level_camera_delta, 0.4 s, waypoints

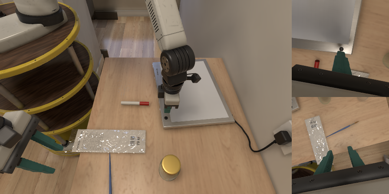R -243 415 114, 25 97 -2, -6 0 -100, 44. L 81 558 347, -1 100 1, -2 1 -100, 0. Camera 646, -1 80 59, 100 1 0

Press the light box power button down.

R499500499500499499500 L501505497500500499501
